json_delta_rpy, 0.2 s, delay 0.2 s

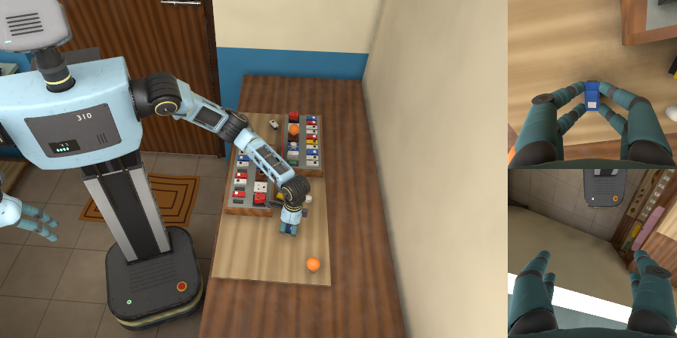R 380 -130 427, 0 0 -100, 0 100 0, 112, tips 19 -66 131, 19 66 131, -19 66 131, -19 -66 131. L 320 548 40, 0 0 -100, -84 55 0, 15, tips 19 15 130, 19 -16 130, -19 -16 130, -19 16 131. Base. Camera 926 226 1132, -62 20 -76, 30 95 0

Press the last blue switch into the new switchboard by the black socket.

{"left": {"position": {"x": -0.6, "y": -0.3, "z": 8.9}, "rotation": {"roll": 0.0, "pitch": 0.0, "yaw": -0.3}, "grip": 0.00, "index": {"index_x": 0.0, "index_y": 1.0, "index_z": -1.0}}}
